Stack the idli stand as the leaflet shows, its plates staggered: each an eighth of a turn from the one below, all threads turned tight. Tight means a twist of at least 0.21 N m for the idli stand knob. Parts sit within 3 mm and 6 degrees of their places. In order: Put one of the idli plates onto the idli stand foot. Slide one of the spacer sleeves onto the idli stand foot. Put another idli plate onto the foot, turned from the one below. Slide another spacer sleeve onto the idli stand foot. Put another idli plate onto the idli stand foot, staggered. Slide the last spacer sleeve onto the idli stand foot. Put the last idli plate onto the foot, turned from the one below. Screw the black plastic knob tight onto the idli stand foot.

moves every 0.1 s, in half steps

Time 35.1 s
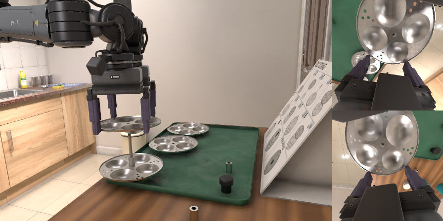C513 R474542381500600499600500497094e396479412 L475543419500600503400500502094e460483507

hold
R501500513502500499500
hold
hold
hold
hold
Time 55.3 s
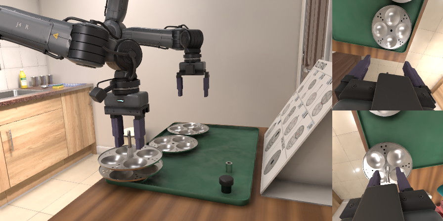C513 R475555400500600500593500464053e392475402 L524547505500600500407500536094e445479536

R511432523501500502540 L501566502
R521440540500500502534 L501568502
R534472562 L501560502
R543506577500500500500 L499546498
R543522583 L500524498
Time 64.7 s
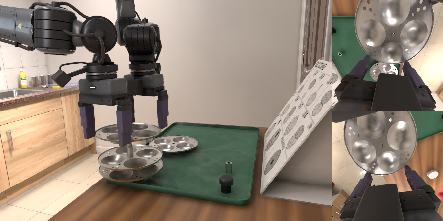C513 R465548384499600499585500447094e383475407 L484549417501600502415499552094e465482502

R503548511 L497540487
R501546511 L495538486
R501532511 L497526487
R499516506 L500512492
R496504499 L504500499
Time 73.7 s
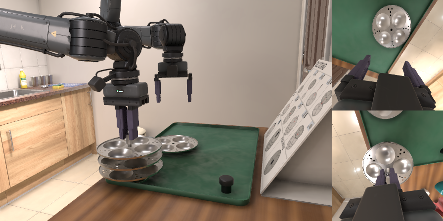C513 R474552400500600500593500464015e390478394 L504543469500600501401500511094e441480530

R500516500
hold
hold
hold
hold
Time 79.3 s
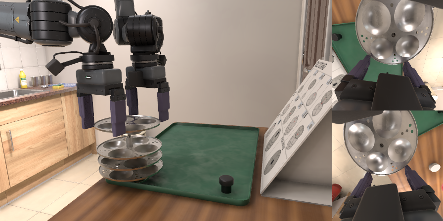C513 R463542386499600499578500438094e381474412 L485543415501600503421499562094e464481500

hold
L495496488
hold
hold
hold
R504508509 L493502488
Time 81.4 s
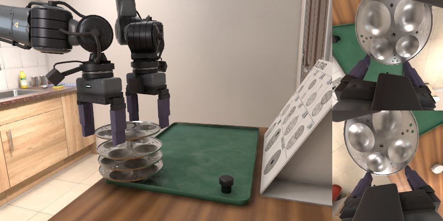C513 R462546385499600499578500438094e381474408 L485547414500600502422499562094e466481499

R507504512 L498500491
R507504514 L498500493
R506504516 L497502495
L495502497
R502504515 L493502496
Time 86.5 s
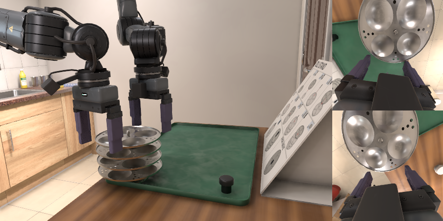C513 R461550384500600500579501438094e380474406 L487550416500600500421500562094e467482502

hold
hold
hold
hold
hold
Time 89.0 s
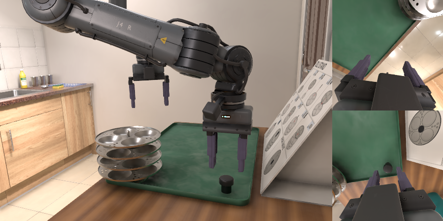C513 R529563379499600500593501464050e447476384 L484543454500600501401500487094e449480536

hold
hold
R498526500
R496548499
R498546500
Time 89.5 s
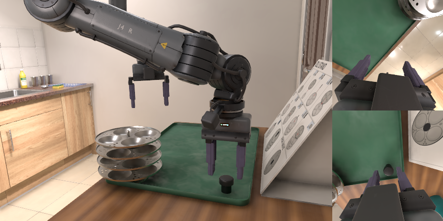C513 R528569379499600500593501464050e449475383 L484543454500600501401500487094e449480536

R502532500
R500516500
R500504500
hold
R500500500500500500460
R500500500500500500460
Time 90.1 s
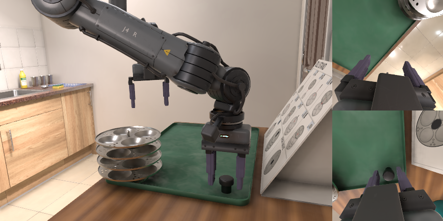C513 R528573379499600500593501464050e451474383 L484543454500600501401500487094e449480536

R500500500500500500460
hold
hold
R500500500500500500460
hold
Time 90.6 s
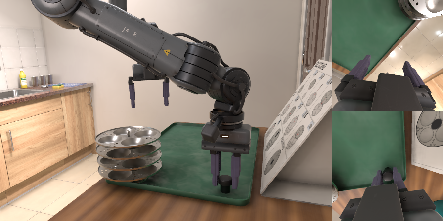C513 R528573379499600500593501464030e451474383 L484543454500600501401500487094e449480536

hold
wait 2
R479480509500490500500
R458458519500480500500
R440448524500472500500
R434438525502468500500
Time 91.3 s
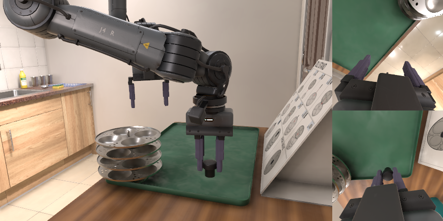C513 R518563384500600500598500480030e439479383 L484543454500600501401500487094e449480536

R432434526502468500500e421522538
R432434526500468502500e427518554
R431436528500468502500e438514567
R432438526500466500500
R432448526500466502500
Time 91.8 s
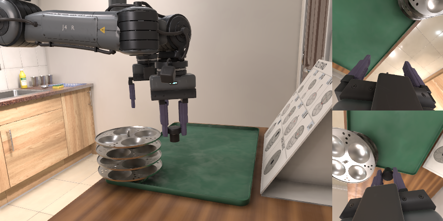C513 R500545391501600500599499511030e419483398 L484543454500600501401500487094e449480536

R429460528500468502500
R430476526500468502500
R430490526500468502500
R434496527500468502500e437488523
R438498526502470500500e437488511
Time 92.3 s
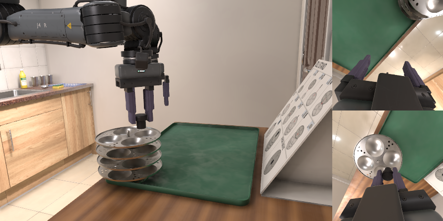C513 R480541398500600500591500541030e403481412 L484543454500600501401500487094e449480536

R450500521502476500500e448488502
R464500514500482500500e458490494
R482500508500490500500e476496496
hold
hold
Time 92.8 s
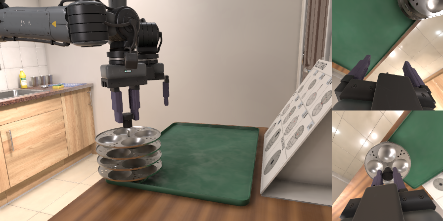C513 R474540401500600500586500551030e394479412 L484543454500600501401500487094e449480536

hold
hold
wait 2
R498506500
R498512500
R500516500
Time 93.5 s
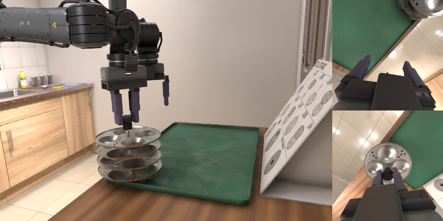C513 R474542400500600500586500551030e394479409 L484543454500600501401500487094e449480536

R500514500
R500508500
hold
hold
hold
R498504500
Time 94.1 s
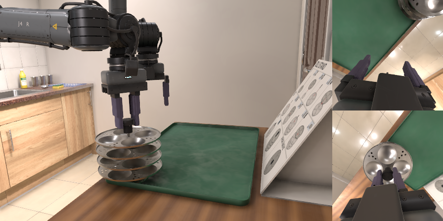C513 R474544401500600500586500551030e393480405 L484543454500600501401500487094e449480536

R498510500
R500512500
R500510500500508500500
R500508500500546500500
R500508500500584500500
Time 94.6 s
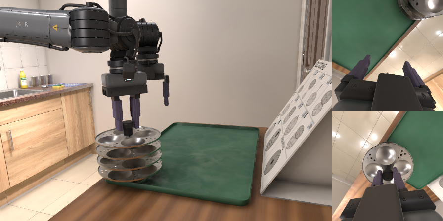C513 R474545401499600500593501537030e392479401 L484543454500600501401500487094e449480536

R498508500500600500500
R498508500500604500500
R498508500500604500500
R498508500500604500500
R498508500500606500500
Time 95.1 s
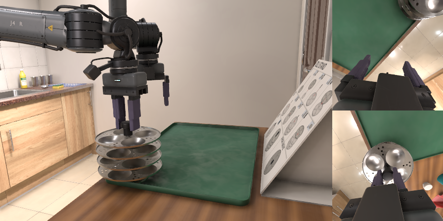C513 R474545401500600500583500444030e387478401 L484543454500600501401500487094e449480536

R498508500500606500500 L500500500
R498508500500604500500
R496508501500604500500
R496508501500604502500
R496508501500604502500
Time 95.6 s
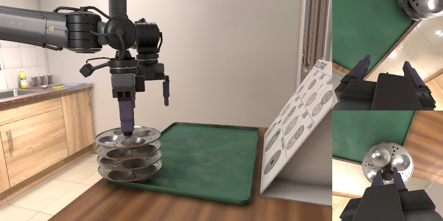C513 R474546400500600500498500400030e385477400 L484543454500600501401500487094e449480536

R496506501500604502500
R496506501500606500500
R498506501500606502500
R497506503500604502500
R497506503500604500500
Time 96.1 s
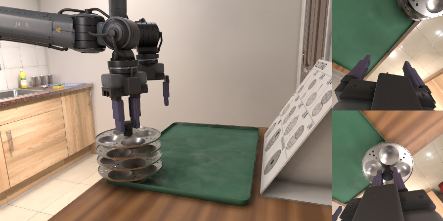C513 R474546400500600500415500448030e385477398 L484543454500600501401500487094e449480536

R497506503500604500500
R497506503501604502500
R497506503502604500500
R499506504500604500500
R499506504500604502500
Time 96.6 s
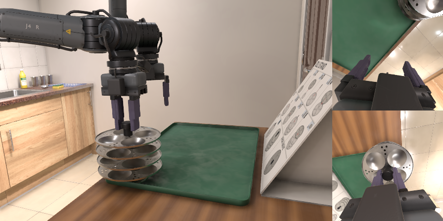C513 R474546400500600500410500543030e389478398 L484543454500600501401500487094e449480536

R500506502500604500500
R500506502500606500500
R500506502500606500500e519506515
R500506502500604500500e509502515
R500506502500604500500e501500513
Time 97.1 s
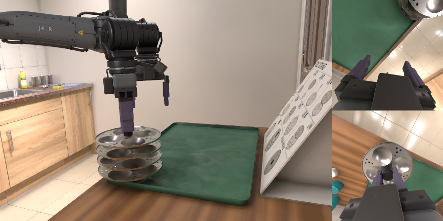C513 R474546400500600500488500599030e394480399 L484543454500600501401500487094e449480536

R500506502500604500500e501500513
R500506500500604500500e506502516
R500506500500598500500e511502515
R500502500500560500500
R500500500500522500511
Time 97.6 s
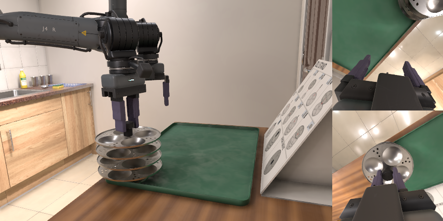C513 R474546401500600500566500575030e396481399 L484543454500600501401500487094e449480536

hold
hold
hold
hold
hold
hold
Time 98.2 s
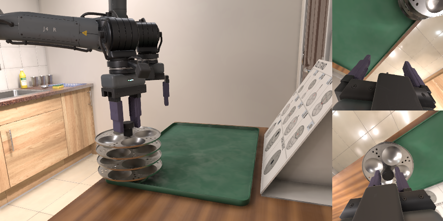C513 R474546400500600500568500573041e396481399 L484543454500600501401500487094e449480536

R502500499500492500500
R502500499500454500500
R500500498500412500500
R498500500500396500500
R500500502502394500500
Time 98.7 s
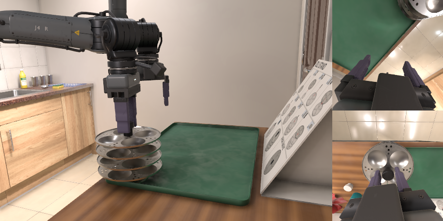C513 R474546400499600500508500600041e393480398 L484543454500600501401500487094e449480536

R500498502502394500500
R500498500500394498500
R500500500500394498500
R502500500500394498500
R500500500500394500500
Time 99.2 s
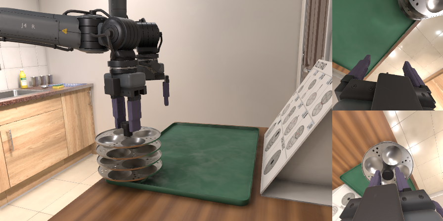C513 R474546400500600500418500558041e387478398 L484543454500600501401500487094e449480536

R500500500502396500500
R500500500502394500500
R500500502500394500500
R500500500500394498500
R500500498502394499500
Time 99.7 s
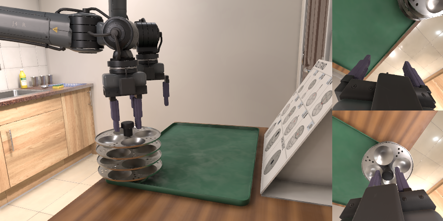C513 R474546400500600500409500459041e385477399 L484543454500600501401500487094e449480536

R500500502502394500500
R500500500500394500500
R500500500500394500500
R500500500500394500500
R500500500500394500500
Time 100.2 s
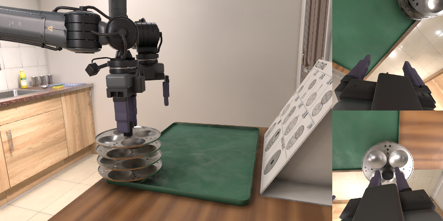C513 R474546400500600500489500401041e385477400 L484543454500600501401500487094e449480536

R500500500500394500500
R500500500500396500500e521506505
R502500500502394500500
R502500500502394500500
R500502502500394500500
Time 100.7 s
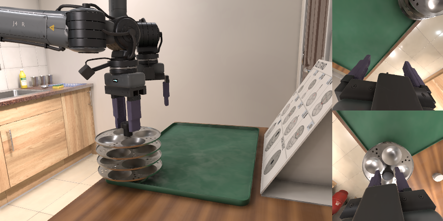C513 R474546401500600500579500439041e390479401 L484543454500600501401500487094e449480536

R498500500500394500500
R500500498500394500500
R502500500500394500500e516504502
R500500500500394500500e505500505
R498502501500394500500e503498503
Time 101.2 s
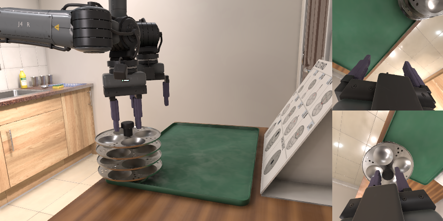C513 R474546400500600500593500537041e394480400 L484543454500600501401500487094e449480536

R500502500500394500500e501500502
R500500498500394500500e499498504
R500500502500394500500e500498502
R500500500500392500500e500500498
R500500498500392500500e498500500
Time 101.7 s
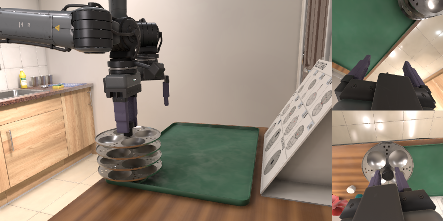C513 R474546400499600500515500599041e394480401 L484543454500600501401500487094e449480536

R500500500500394500500e500500500
R500500502500394500500e504500499
R500498500500394500500e509502498
R500500498502400500500e509502498
R500500500502438500500
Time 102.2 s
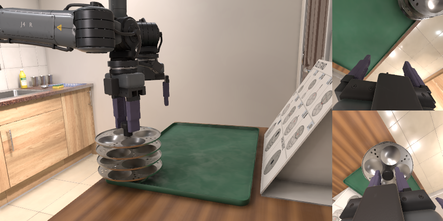C513 R474546400499600500428499569041e396480400 L484543454500600501401500487094e449480536

R500500502
hold
R500500498500500500460
hold
hold
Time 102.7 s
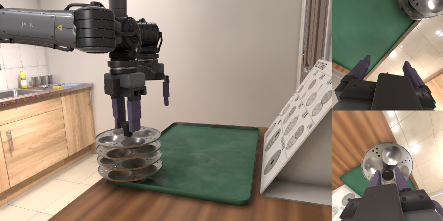C513 R474546400499600500425499566041e396480401 L484543454500600501401500487094e449480536

hold
hold
hold
hold
hold
R500504500
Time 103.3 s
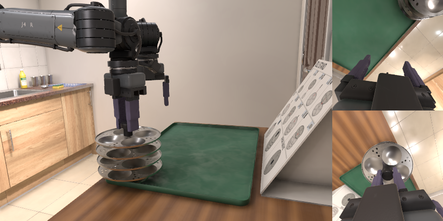C513 R474546400499600500425499566030e396480401 L484543454500600501401500487094e449480536

R500508500500508500500
R500508500500546500500
R500508500500586500500
R500508500498602500500
R500508500498606500500
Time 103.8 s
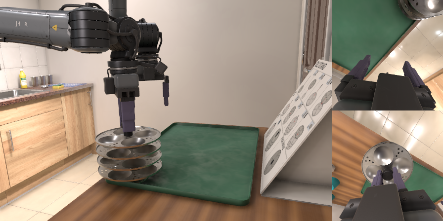C513 R474546400499600500480500598030e393479401 L484543454500600501401500487094e449480536

R500508500500606500500
R500508500500606500500
R500508500498606500500
R500508500500606500500
R500508500500608502500
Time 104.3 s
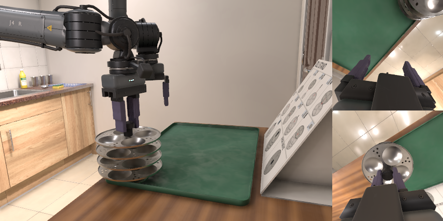C513 R474546400500600501572500569030e387477401 L484543454500600501401500487094e449480536

R500508500500606502500
R500508500498606500500
R500508500498606501500
R500508500500606502500
R498508500500608500500
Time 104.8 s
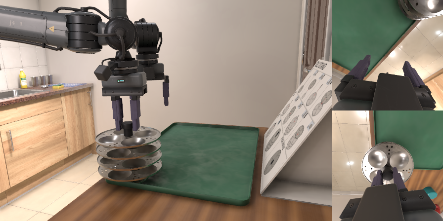C513 R474546400500600500597500475030e385476400 L484543454500600501401500487094e449480536

R498508500500606500500
R498508500500606502500
R498508500500606502500
R498508500500606500500
R498508500500606500500
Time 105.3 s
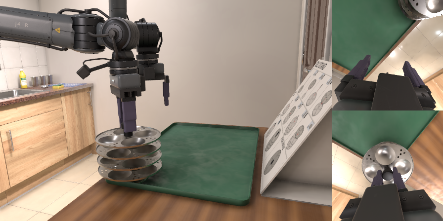C513 R474546400500600500530500405030e385477399 L484543454500600501401500487094e449480536

R498506500500606502500
R498506500501606502500
R498506500502608500500
R498506500500606500500
R498506500500606500500
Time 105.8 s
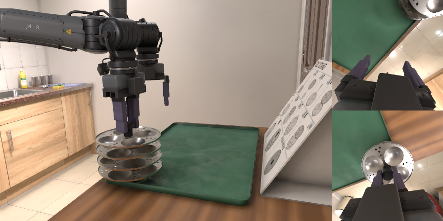C513 R474546400500600500435500424030e389478399 L484543454500600501401500487094e449480536

R498506500500606500500e528512511
R500506500500606500500
R500506502500606500500e521506515
R500506502500606500500e508500516
R500506502500606500500e502500515
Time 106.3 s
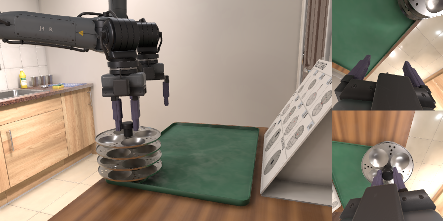C513 R474546400500600500401500515030e395480400 L484543454500600501401500487094e449480536

R500506502500606500500e499500514
R500506500500606500500e497498514
R500506500500606500500e501500515
R500506502500606500500e501500513
R500506500500606500500e498500510
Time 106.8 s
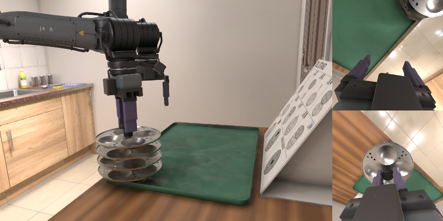C513 R474546400500600500460500592030e395480400 L484543454500600501401500487094e449480536

R500506500500606500500e499500512
R500506500500606500500e501500513
R500506500500608500500e502500515
R500506500500608500500e506500518
R500506500500606500500e510502519
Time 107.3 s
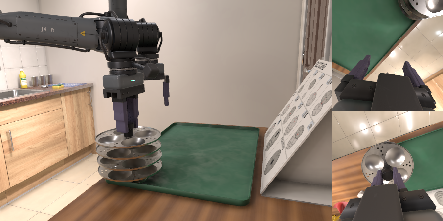C513 R474546400500600500557500582030e395480400 L484543454500600501401500487094e449480536

R500504500500598500500e512502519
R500502500500560500500
R500500500500522500511
hold
hold
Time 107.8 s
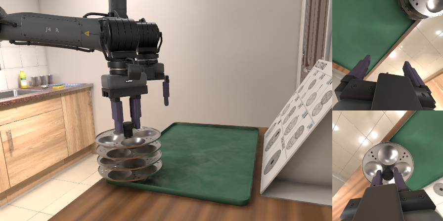C513 R474546400500600500583500556041e397481401 L484543454500600501401500487094e449480536

hold
hold
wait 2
R500500500500492500500
R500500500500454500500
R500500500500414500500
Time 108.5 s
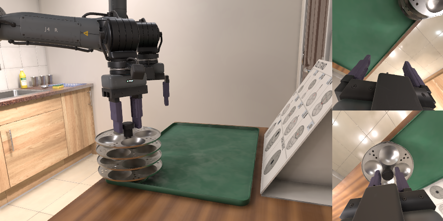C513 R474546400500600500573500568041e396481400 L484543454500600501401500487094e449480536

R498500500500396500500
R500500500500394500500
R500500500502394500500
R502498500502394499500
R500500500500394498500
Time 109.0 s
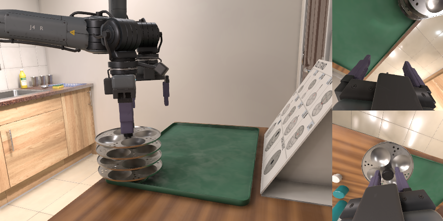C513 R474546400499600500480500598041e390479399 L484543454500600501401500487094e449480536

R500500500500394498500
R500500500500394500500
R500500500500394500500
R500500498502394500500
R500500502502394500500
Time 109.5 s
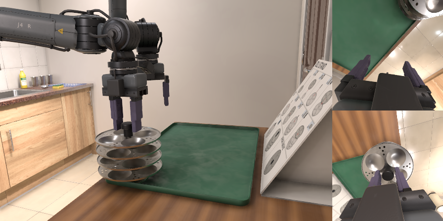C513 R474546400499600500405499532041e386477398 L484543454500600501401500487094e449480536

R500500502500394498500
R500500498500394498500
R500500500502394500500
R500500502502394500500
R500500500500394500500
